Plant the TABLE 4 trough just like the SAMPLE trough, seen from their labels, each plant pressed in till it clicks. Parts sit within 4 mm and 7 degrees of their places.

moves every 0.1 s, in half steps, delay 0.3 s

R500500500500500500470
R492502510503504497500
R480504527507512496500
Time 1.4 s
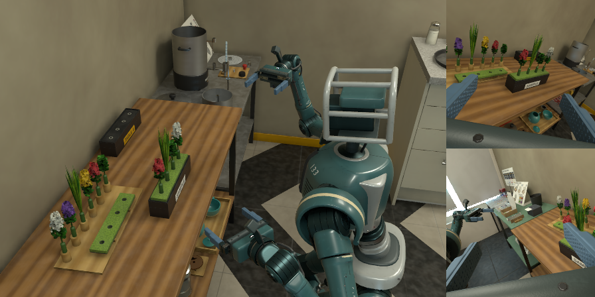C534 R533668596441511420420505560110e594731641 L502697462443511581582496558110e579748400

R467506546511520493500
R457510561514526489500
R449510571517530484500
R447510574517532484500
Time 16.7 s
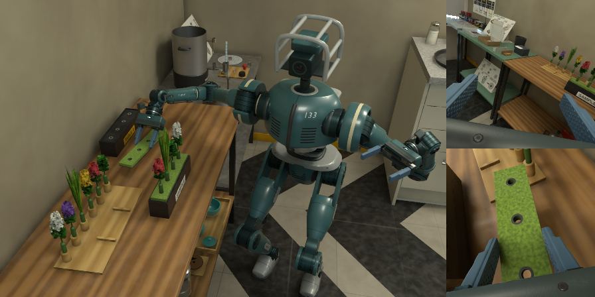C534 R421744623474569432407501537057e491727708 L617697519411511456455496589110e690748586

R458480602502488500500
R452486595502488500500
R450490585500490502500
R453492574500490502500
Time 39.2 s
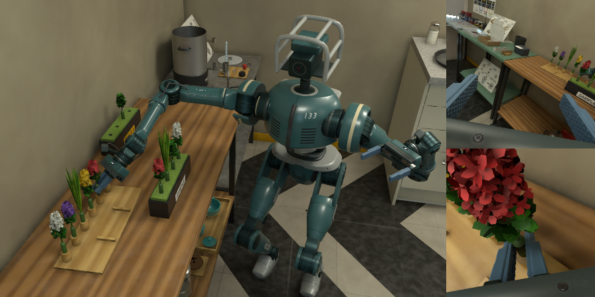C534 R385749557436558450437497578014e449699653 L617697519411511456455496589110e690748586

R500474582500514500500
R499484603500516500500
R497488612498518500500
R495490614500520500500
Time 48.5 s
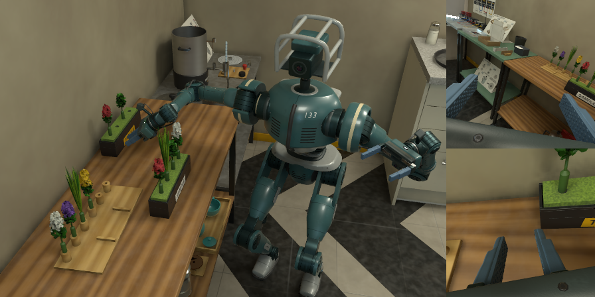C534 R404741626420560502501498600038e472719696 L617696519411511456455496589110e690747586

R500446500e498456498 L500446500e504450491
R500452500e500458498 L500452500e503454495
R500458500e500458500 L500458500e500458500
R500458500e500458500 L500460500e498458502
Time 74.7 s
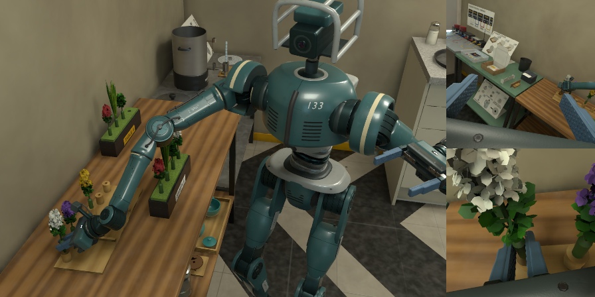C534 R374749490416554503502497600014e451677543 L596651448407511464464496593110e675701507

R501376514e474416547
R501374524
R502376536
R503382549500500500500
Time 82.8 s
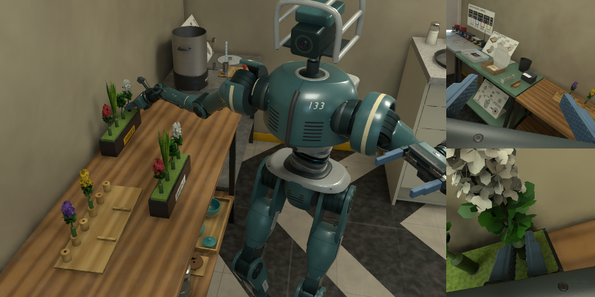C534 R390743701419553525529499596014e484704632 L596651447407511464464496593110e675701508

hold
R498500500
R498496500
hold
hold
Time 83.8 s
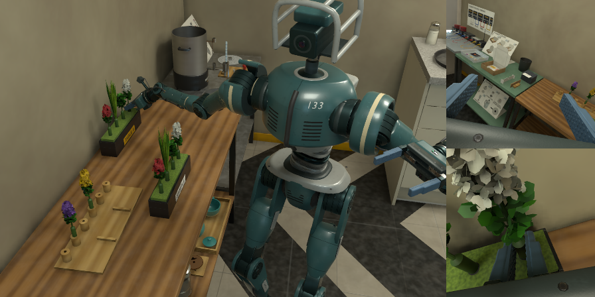C534 R390743701419554525529499596014e485704632 L596651448407511464464496593110e675701508

hold
hold
hold
hold
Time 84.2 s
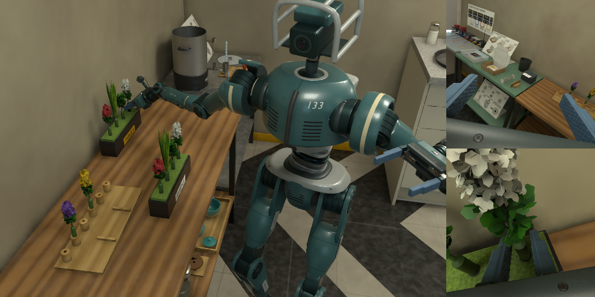C534 R389742701419553525529499596026e485704632 L596651448407511464464496593110e675701508

hold
hold
R502502500
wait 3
R516496496499492494512
R533492492498484490500
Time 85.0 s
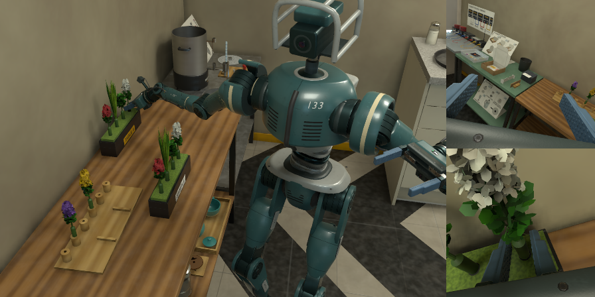C534 R390742701419553525529499596026e485705632 L596651448407511464464496593110e675701508

R550482495496478484500
R562470500496472481500
R570456509497468478500
R573446516499468480500
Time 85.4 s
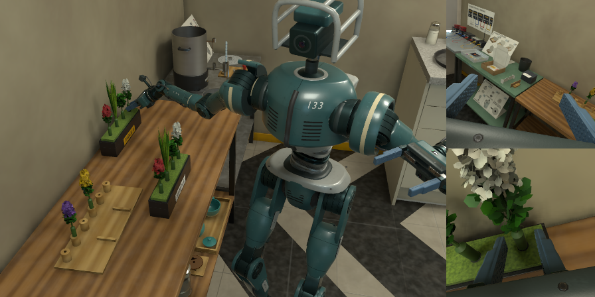C534 R394741700420557518522499598038e488705634 L596651448407511464464496593110e675701508

R568446517500470482500
R559452515500474482500
R543464511501480485500
R531476509500486490500
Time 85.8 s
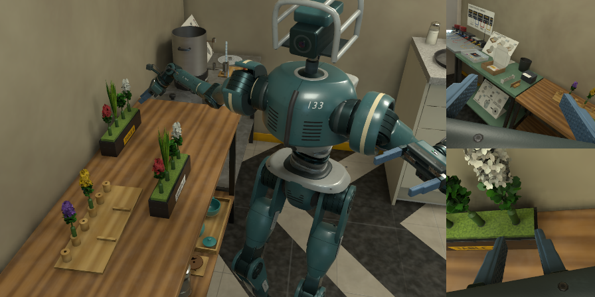C534 R409732703428569501500498600038e496698642 L596651448407511464464496593110e675701508

R516488507
hold
hold
hold
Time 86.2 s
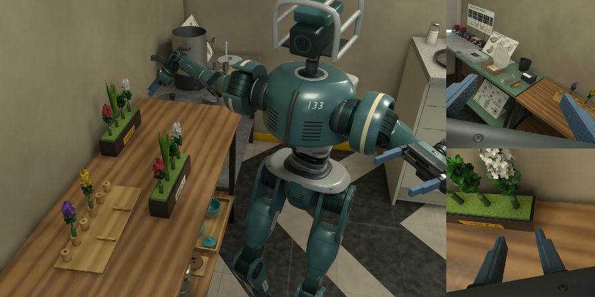C534 R418725705435576492486499599038e498688648 L596651448407511464464496593110e675701508

hold
hold
hold
hold
R502500500
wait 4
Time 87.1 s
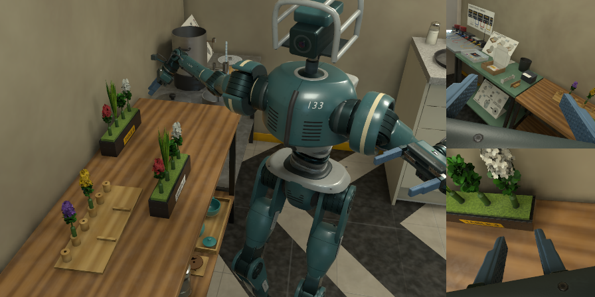C534 R418725705435576492486499599038e498687648 L596651448407511464464496593110e675701508

hold
hold
hold
hold
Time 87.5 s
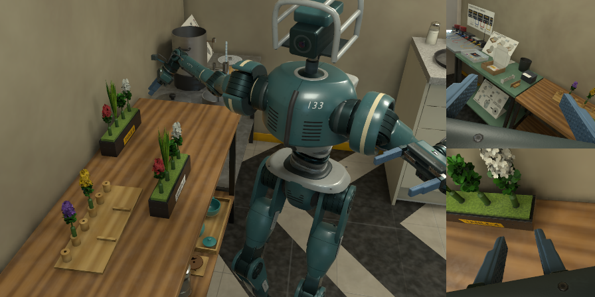C534 R418725705435576491486499599038e498688648 L596651448407511464464496593110e675701508

done
